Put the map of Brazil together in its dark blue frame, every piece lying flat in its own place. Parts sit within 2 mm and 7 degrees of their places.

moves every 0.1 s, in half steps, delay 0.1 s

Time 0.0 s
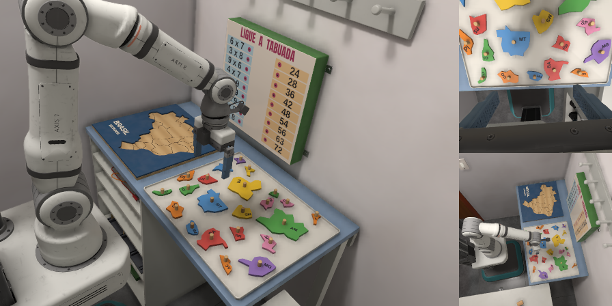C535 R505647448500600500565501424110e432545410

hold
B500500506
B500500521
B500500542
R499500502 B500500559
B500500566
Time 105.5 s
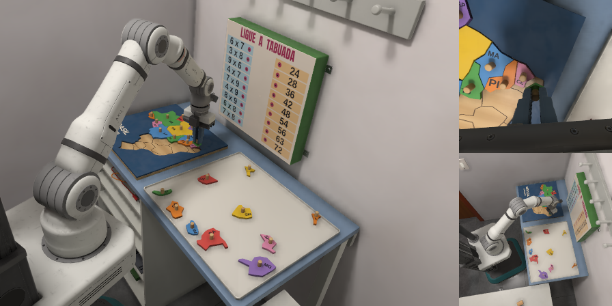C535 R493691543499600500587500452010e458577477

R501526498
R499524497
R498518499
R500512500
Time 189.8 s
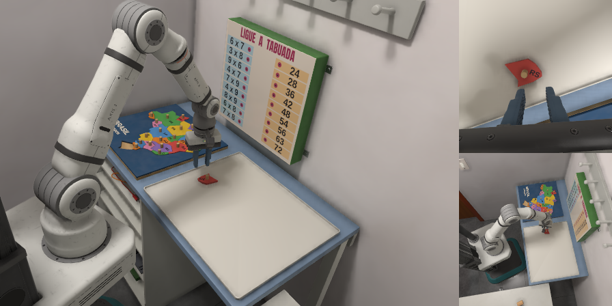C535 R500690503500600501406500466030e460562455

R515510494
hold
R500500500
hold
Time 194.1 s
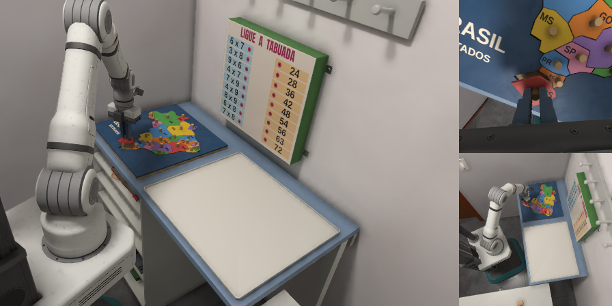C535 R426691540500600500592500462010e425566474

R498522499
R500526500
R500524500
R500518500
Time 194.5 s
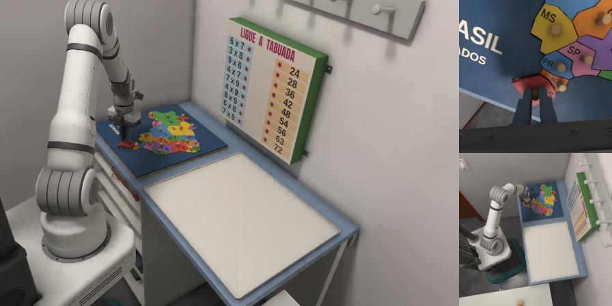C535 R426696540500600500592500462010e425568477

R500512500
R501508498
hold
hold
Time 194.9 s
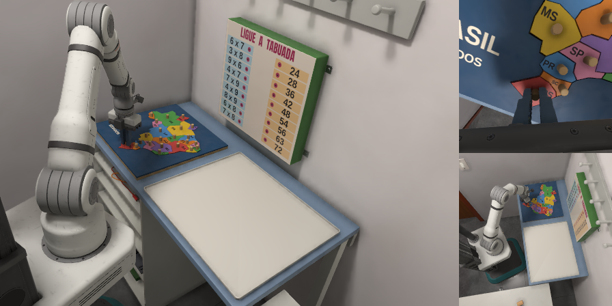C535 R426698540500600500592500462010e425570478

hold
R500500500500500500510
R500500500500500500509
hold
hold
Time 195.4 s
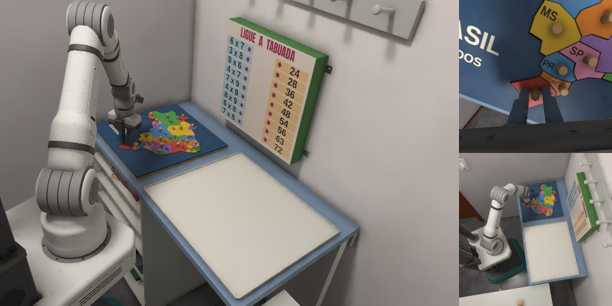C535 R426698540500600500592500462020e425570478

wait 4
R500490500
R500474500
R499452497
R499434493
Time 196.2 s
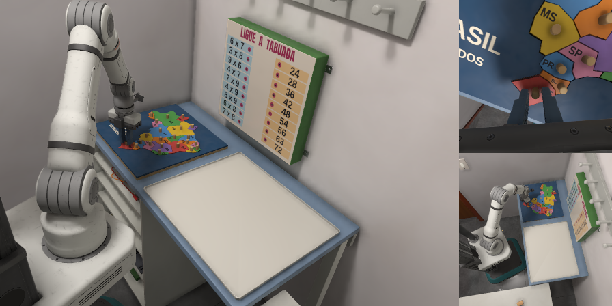C535 R426696540500600500592500462019e425569477

R500416470
R499404443500500500511
R499398410
R498402392
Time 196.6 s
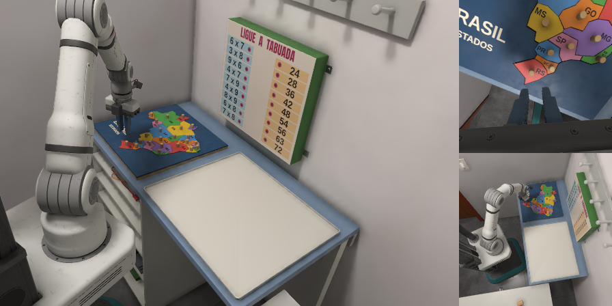C535 R426679534500600500592500462019e425559463

R500412400498498499500
R501426423
R501448457
R499466481
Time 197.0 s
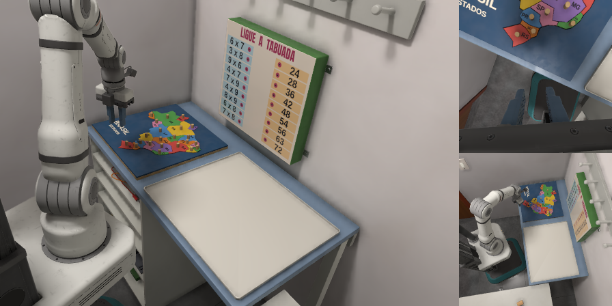C535 R425660514500600501593500463030e424548437

R499484497
hold
hold
R500500500
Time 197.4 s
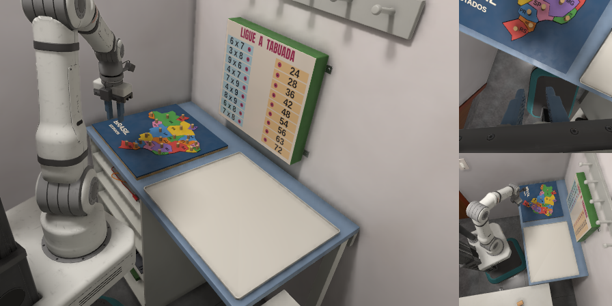C535 R425655511500600500593500463030e424547433

hold
hold
hold
hold
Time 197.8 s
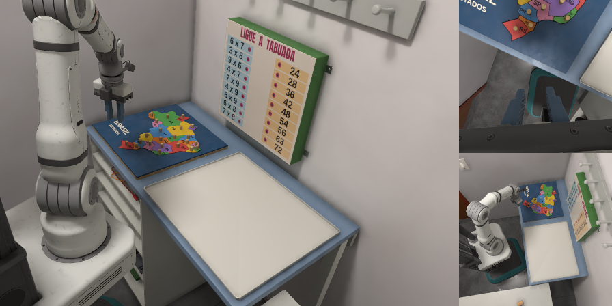C535 R425655511500600500593500463030e424547433

hold
hold
hold
hold
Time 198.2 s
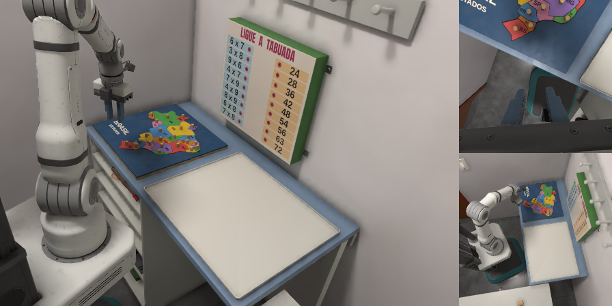C535 R425655511500600500593500463030e424547433

done
